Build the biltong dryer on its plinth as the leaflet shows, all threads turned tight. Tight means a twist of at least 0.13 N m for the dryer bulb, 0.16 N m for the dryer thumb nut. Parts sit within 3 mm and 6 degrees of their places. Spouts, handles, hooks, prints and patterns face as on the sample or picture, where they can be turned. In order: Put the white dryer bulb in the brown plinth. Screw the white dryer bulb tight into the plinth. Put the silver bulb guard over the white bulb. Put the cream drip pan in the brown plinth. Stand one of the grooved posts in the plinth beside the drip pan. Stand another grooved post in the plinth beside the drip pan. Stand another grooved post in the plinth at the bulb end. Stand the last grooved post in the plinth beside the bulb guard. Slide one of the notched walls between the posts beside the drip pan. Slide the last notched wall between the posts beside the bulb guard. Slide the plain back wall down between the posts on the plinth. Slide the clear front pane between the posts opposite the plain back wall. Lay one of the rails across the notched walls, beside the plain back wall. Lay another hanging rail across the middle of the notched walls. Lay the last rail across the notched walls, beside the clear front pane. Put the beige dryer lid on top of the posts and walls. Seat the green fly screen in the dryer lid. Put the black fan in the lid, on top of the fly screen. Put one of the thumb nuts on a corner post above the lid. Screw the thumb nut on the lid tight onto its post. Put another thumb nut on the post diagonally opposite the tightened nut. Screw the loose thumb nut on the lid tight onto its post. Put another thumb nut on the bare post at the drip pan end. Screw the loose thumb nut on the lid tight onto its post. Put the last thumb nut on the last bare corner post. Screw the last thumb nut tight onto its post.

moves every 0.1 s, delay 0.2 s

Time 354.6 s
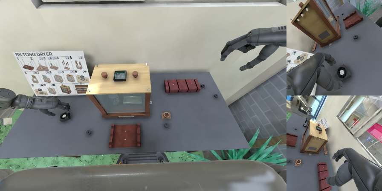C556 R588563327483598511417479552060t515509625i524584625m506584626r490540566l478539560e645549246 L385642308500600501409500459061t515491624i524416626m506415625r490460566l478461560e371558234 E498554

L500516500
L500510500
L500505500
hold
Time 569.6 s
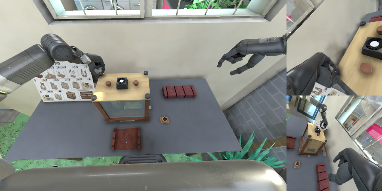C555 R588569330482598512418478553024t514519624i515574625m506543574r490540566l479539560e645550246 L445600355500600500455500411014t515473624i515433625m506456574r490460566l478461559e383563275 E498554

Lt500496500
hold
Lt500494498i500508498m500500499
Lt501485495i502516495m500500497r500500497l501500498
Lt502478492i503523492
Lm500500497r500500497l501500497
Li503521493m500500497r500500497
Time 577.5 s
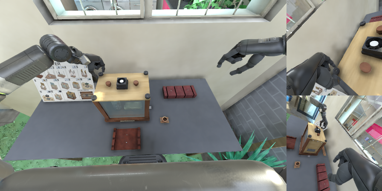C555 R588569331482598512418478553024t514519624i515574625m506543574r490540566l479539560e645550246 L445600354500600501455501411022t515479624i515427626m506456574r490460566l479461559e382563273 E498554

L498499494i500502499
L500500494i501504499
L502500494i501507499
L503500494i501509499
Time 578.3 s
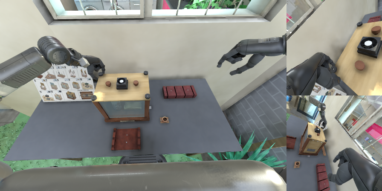C555 R588569330482598512418478553024t514519624i515574625m506543574r490540566l479539560e645550246 L445600350500600500455500411025t515479624i515422626m506456574r490460566l479461559e381563271 E498554

L496499493i501512498
L495499493
L495500494
L495500495i499501500
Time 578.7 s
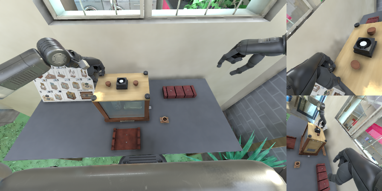C555 R588569331482598512418478553024t514519624i515574625m506543574r490540566l479539560e644550246 L446600348500600500455500411020t515479624i516431625m506456574r490460566l479461559e380562270 E498554

L495500496i499496501
L495499497i499493501
L495499497
L495499498
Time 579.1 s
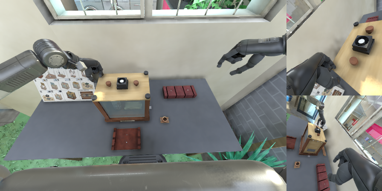C555 R588569331482598512418478553024t514519624i515574625m506543574r490540566l479539560e645550247 L444600345500600500455500411018t515479624i516434624m506456574r490460566l479461559e379562268 E498554

L494500500
L493500501i500498501
L493500501
L493500502i499497501
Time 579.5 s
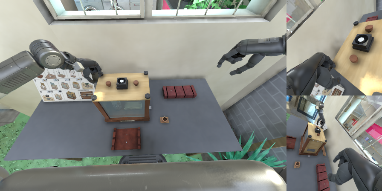C555 R588569331482598512418478553024t514519624i515574625m506543574r490540566l479539560e645550247 L442600345500600500455500411021t515479624i515429625m506456574r490460566l479461559e378562266 E498554

L495500503
L496499504
L496499504i499498500
L496500505
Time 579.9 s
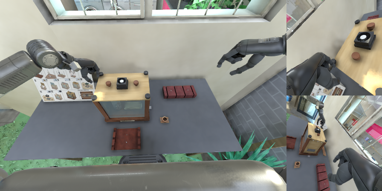C555 R588569331482598512418478553024t514519624i515574625m506543574r490540566l479539560e645550247 L440600345500600500455500411021t515479624i515428626m506456574r490460566l479461559e378562265 E498554

L497500506
L499500506
L500500505
L500500505i500497500
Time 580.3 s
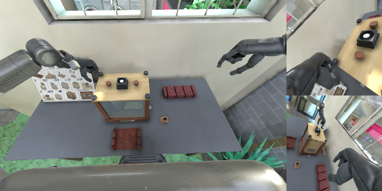C554 R588569331482598512418478553024t514519624i515574625m506543574r490540566l479539560e645550247 L438600347500600500455500411022t515479624i515428626m506456574r490460566l479461559e378562266 E498554

L501499506
L503499506
L505500505
L505500505i500495500
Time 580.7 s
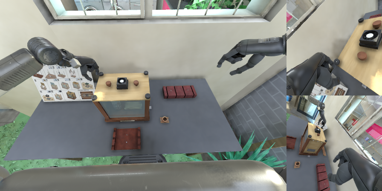C554 R588569331482598512418478553024t514519624i515574625m506543574r490540566l479539560e645550247 L438600350500600500456500410021t515479624i515430625m506456574r490460566l479461559e379562267 E498554

L506500504i500493500
L508500503i500492501
L509499503i500491501
L500499500i500490501
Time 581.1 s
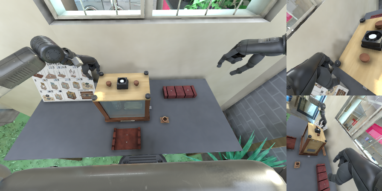C554 R588569331482598512418478553024t514519624i515574625m506543574r490540566l479539560e645550247 L439600352500600500456500410019t515479624i515432624m507456574r490460566l479461559e380562269 E498554

Li501489501
hold
Li501496501
Li500500501
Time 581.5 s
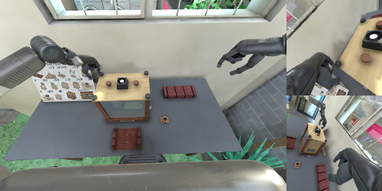C555 R588569331482598512418478553024t514519624i515574625m506543574r490540566l479539560e645550247 L439600352500600500456500410023t515479624i515424625m506456574r490460566l479461559e380563269 E498554

Li500502501
Li500504500
Li500505500
L499500504i500506499
L500500507i500506499
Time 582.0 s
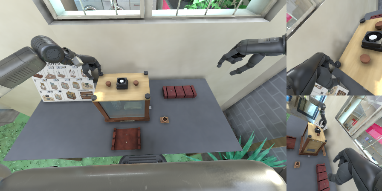C555 R588569331482598512418478553024t514519624i515574625m506543574r490540566l479539560e645550246 L439600352500600500455500411025t515479624i515422626m506456574r490460566l479461559e380563269 E498554

L506499506
L511499503t500498500i500503500
L513499501t500497500i500504500
L512499500t500490498i501511498m500500497r500500498l500500498
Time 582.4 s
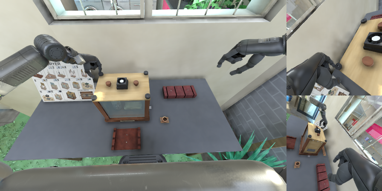C555 R588569331482598512418478553024t514519624i515574625m506543574r490540566l479539560e645550246 L441600354500600500455500411022t515479624i515427625m506456574r490460566l479461559e381563271 E498554

L507500500t501481496i502520495r500500497
L502500499t500502501i500498500m500500501r500500501l500500501
Li500495501m500500502r500500502
Lt500509502i500494501
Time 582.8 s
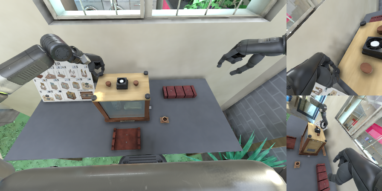C555 R588569330482598512418478553024t514519624i515574625m506543574r490540566l479539560e645550246 L445600355500600500455500410010t516470623i515434625m507456572r490460564l479461558e383564274 E498554

Lt500504500
L499499500i500499500
Li500501500
L498499500
hold
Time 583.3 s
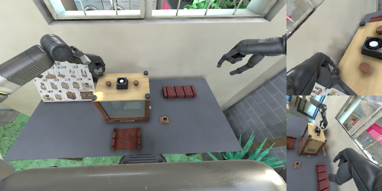C555 R588569331482598512418478553024t514519624i515574625m506543574r490540566l479539560e645550247 L445600354500600500455500411021t515478624i515428626m507456574r490460566l479461560e383564274 E498554

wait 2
L500500500
L501500501t500498500i500503500
Lt500496500i500506500
hold
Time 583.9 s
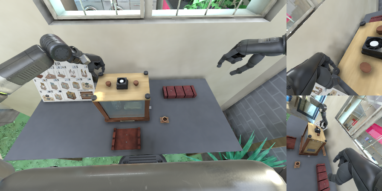C555 R588569331482598512418478553024t514519624i515574625m506543574r490540566l479539560e645550246 L445600354500600500455500411020t515478624i515429626m507456574r490460566l479461560e383564274 E498554

Lt500496500i500506500
Lt500497500i500501499
L499500499t500497500i500500499
Lt500497500
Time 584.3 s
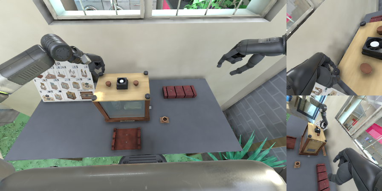C555 R588569331482598512418478553024t514519624i515574625m506543574r490540566l479539560e645550246 L445600355500600500455500411014t515474624i515433626m507456574r490460566l479461560e383564275 E498554

Lt500496500
Lt499500500
Lt500493498i501509498m500500499r500500499l500500499
Lt501484495i503518495m500500497r500500497l500500497
Lt502478492i504523492l501500497
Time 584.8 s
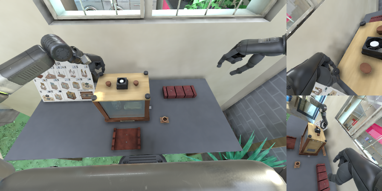C555 R588569331482598512418478553024t514519624i515574625m506543574r490540566l479539560e645550246 L445600355500600500455500411011t515470624i515433625m507456574r490460566l479461560e383564275 E498554

Lm500500497r500500497
Lm500500497r500500497l501499498
Li502522492m500500497l500500498
Lm500500497r500500497l500500498
Lm500500497r500500497l500500498
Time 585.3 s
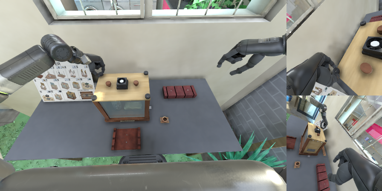C555 R588569331482598512418478553024t514519624i515574625m506543574r490540566l479539560e645550246 L445600355500600500456500410008t516469624i517434625m507456570r490460562l479460556e383564274 E498554

L499499499500502500500
L499499499500509500500m500500497r500499497l500499498
L499499500500516500500
L500499500500520500500
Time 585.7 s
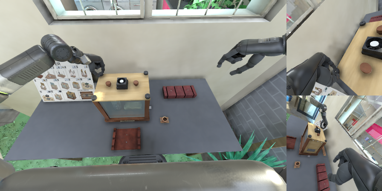C555 R588569331482598512418478553024t514519624i515574625m506543574r490540566l479539560e645550246 L445600355500600500455500411008t516469624i515434625m507456566r490460559l479460554e383564274 E498554

L500499499501521500500t499480493m500499498r499499499l500499498
L500499499500520500500
L500499499500520500500
L500499499500521500500t498480493r500498499
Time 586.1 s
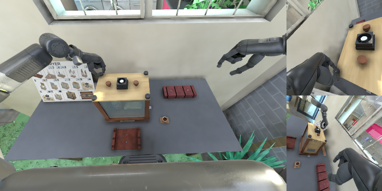C555 R588569331482598512418478553024t514519624i515574625m506543574r490540566l479539560e645550246 L445600355500600500432500426009t518469624i515434625m507456564r490459557l478459552e384564275 E498554

L500499499500520500500
L499499500500515500500
L499499500500510500500t496480493
L499499500500507500500
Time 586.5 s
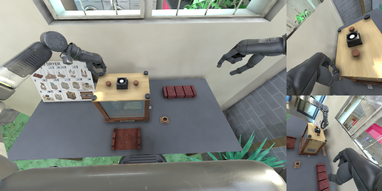C555 R588569331482598512418478553024t514519624i515574625m506543574r490540566l479539560e645550246 L445600355500600500413500450008t519469624i515435625m507455563r490457556l478458551e386566279 E498554

L500499500500507500500
L500499500500507500500t494480492
L500499500500508500500e503497504
L500499500500513500500
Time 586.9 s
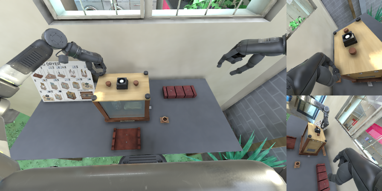C555 R588569331482598512418478553024t514519624i515574625m506543574r490540566l479539560e645550246 L445600355500600500408500461009t520469624i515435625m507455563r490457556l478458551e388566281 E498554

L500499499500518500500
L500499499500520500500
L500499500500520500500t493480493i504522492
L500499499500515500500
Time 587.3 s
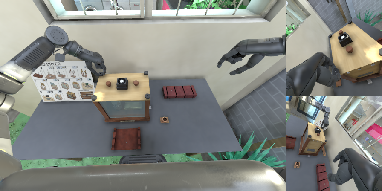C555 R588569331482598512418478553024t514519624i515574625m506543574r490540566l479539560e645550246 L445601355500600500402500479008t520468623i515435625m507455563r490457556l478458551e390566284 E498554

L500499499500510500500
L500499499500507500500t492480493
L500499499500507500500
L500499499500507500500
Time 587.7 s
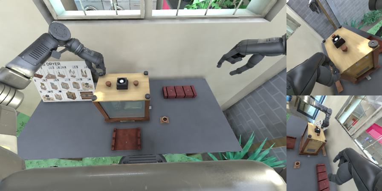C555 R588569331482598512418478553024t514519624i515574625m506543574r490540566l479539560e645550246 L445601355500600500400500501008t520469624i515436625m507455563r490457556l478458551e394566288 E498554

L500499500500507500500t491480492
L500499499500507500500
L500499499500507500500
L500499499500508500500
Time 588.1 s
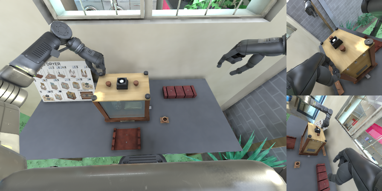C555 R588569331482598512418478553024t514519624i515574625m506543574r490540566l479539560e645550246 L445600355500600500401500511008t520469624i515436625m507455563r490457556l478458551e397566290 E498554

L500499499500508500500t489480492i504522492
L500499499500508500500
L500499499500507500500
L500499500500507500500
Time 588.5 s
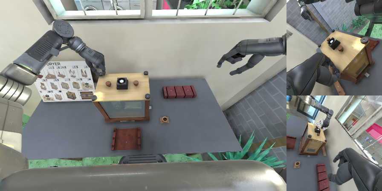C555 R588569331482598512418478553024t514519624i515574625m506543574r490540566l479539560e645550246 L445601355500600500402500521008t520469624i515436625m507455563r490457556l478458551e399566292 E498554

L500499499500508500500
L500499499500508500500
L500499499500508500500
L500499499500507500500
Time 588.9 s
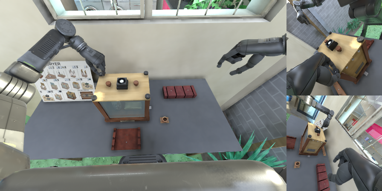C555 R588569331482598512418478553024t514519624i515574625m506543574r490540566l479539560e645550246 L445601355500600500405500531008t519469624i515435625m507455563r490457556l478458551e401565294 E498554

L500499499500507500500
L500499499500500500500
hold
hold
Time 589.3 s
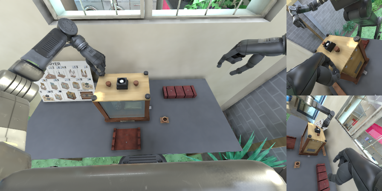C555 R588569331482598512418478553024t514519624i515574625m506543574r490540566l479539560e645550246 L445601355501600500408501540008t519469624i515435625m507455563r490457556l478458551e403565296 E498554

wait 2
Lt495483494i504521492
Lt495492498i502510498
Lt499500500i500499500
Lt499501500
Lt499501500i500498500
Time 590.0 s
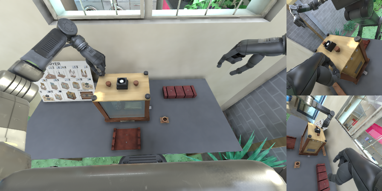C555 R588569331482598512418478553024t514519624i515574625m506543574r490540566l479539560e645550246 L445600355500600500407501537009t520470624i515435625m507455563r490457556l478458551e403565296 E498554

Lt498502500i500498500
Lt498503500i500496500
Lt497509500i500494500m500501505r500502504l500501504
Lt496509500m500501506r500501504l500501503
Lt497506500m500500506r500502507l501502506
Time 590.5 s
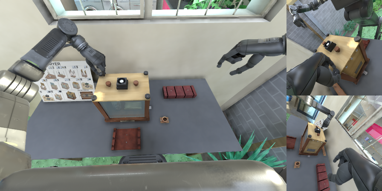C555 R588569331482598512418478553024t514519624i515574625m506543574r490540566l479539560e645550246 L445600355500600500407501538014t519473624i515432625m507455563r490457556l478458551e403565296 E498554

Li500498500m499500506r500500504l500501503
Lm499500505r500500503
Lm500501504r500500502l500500502
Lm500500502r500500502
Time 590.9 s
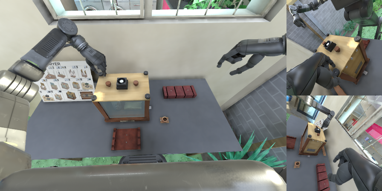C555 R588569331482598512418478553024t514519624i515574625m506543574r490540566l479539560e645550246 L445600355500600500407501538024t516481624i515427625m507456570r490459562l478461556e403565296 E498554

hold
Lm500500501r500500502l501500502
Lr500501501
Lt500499500r500501501
Lt500497500i501502500
Lt499500500i500499500
Lt500496500i500503500
Lt501488498i501512498m500500498r500500498l500500498
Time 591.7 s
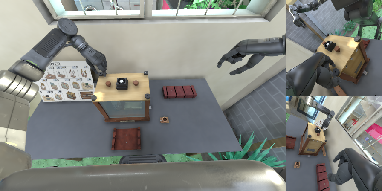C555 R588569331482598512418478553024t514519624i515574625m506543574r490540566l479539560e645550246 L445600355500600500407501538022t515479624i516426625m506457574r490460566l479461560e403565296 E498554

L499499499500492500500t499500500i500499500m500500499r500500499l500501500
L499499499500482500500t499503500i499498500m500500501r500500501
L498499499500477500500t499506501i499495501r500500501l500500501
L498499499500476500500m500500501r500500501
L499499499501476500500
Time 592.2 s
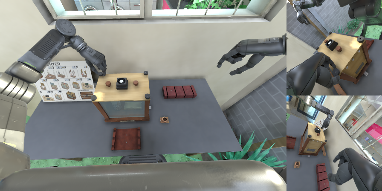C555 R588569330482598512418478553024t514519624i515574625m506543574r490540566l479539560e645550246 L445601355500600499403500526019t515476624i515429625m506457573r490460565l479461559e400566293 E498554

L500499499501476499500
L499499499500476499500e483498483
L499499499500475500500
L499499499500475500500
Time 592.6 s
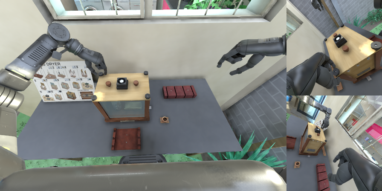C555 R588569331482598512418478553024t514519624i515574625m506543574r490540566l479539560e645550246 L445600355500600500401500489022t515479625i515428625m506457574r490460566l478461560e393568286 E498554

L500499499500476500500
L500499499500476500500
L500499499500476500500
L499499499500476500500
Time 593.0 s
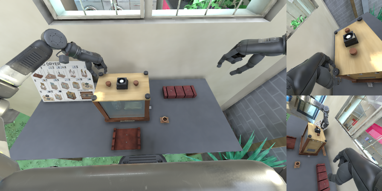C555 R588569331482598512418478553024t514519624i515574625m506543574r490540566l479539560e645550246 L445600355500600500412500453022t515479625i515428625m506457574r490460566l478461560e387566279 E498554

L499499500500476499500
L499499500500475499500
L500500499500475500500
L500499499500483500500
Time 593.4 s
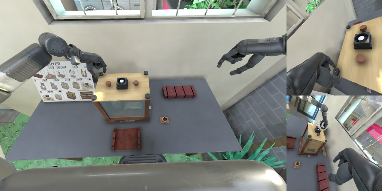C555 R588569331482598512418478553024t514519624i515574625m506543574r490540566l479539560e645550246 L445600355500600500434500425022t515479625i515428625m506457574r490460566l478461560e384565275 E498554

L500499500500493500500
hold
Lt500498500
Lt500495500i500503500
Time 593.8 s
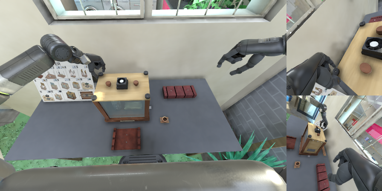C555 R588569331482598512418478553024t514519624i515574625m506543574r490540566l479539560e645550247 L445600355500600500455500411022t515479625i515428625m506457574r490460566l478461560e383565275 E498554

L499499499t500498500i500500501
Li500501500
hold
hold
hold
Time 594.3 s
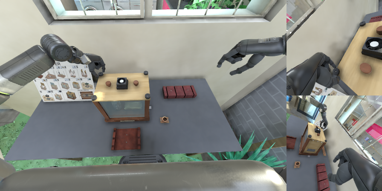C555 R588569331482598512418478553024t514519624i515574625m506543574r490540566l479539560e645550246 L445600355500600500455500411019t515477625i515429625m506457574r490460566l478461560e383565275 E498554

hold
L499500500t501497500i500502500
Lt501494500i500505500
hold
Lt500495500i500505500
Lt500495500i499500500
Lt500496499i500504499
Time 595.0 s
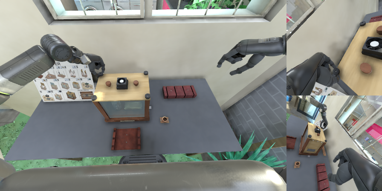C555 R588569331482598512418478553024t514519624i515574625m506543574r490540566l479539560e645550246 L445600355500600500455500411012t515472625i515432626m506457574r490460566l478461560e383565274 E498554

Lt501488496i502513496m500500498r500500498l501500498
Lt502480493i504522493m500500497r500500497
Lt502478492i504524492m500500497l501500497
L500499500m500500497r500500497
Lt501478492m500500497r500500497l501500497
Lt501481494i502519494m500500497r500500497
Lt500488497i501512497m500500497r500500497l500500498
L499499500500501500500t500491497i501510497m500500497r500500497l500500498
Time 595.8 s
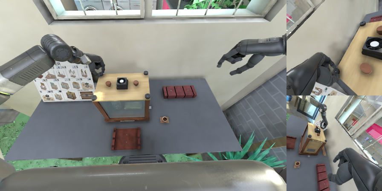C555 R588569331482598512418478553024t514519624i515574625m506543574r490540566l479539560e645550246 L445600355500600500455500411009t516470624i516434625m507457570r490460562l479461556e383565275 E498554

L499499500500509500500m500500497l500500498
L500499500500517500500m500500497r500499498l500499498
L500499499500519500500t500489497e501497502
L499499499500520500500
